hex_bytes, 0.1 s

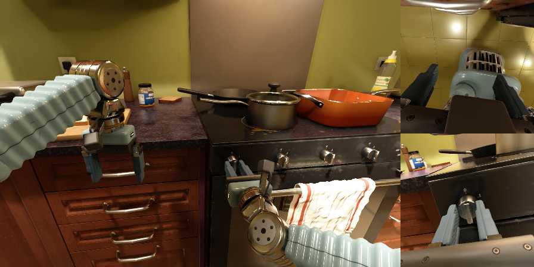R 98 287 436, -14 -1 99, 99 0 14, 30. L -197 263 362, 0 100 0, 100 0 -1, 94. Camera 1141, 0 39 92, 100 0 0

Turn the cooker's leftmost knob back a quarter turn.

7F8803803800800800FFF800800800800800800000
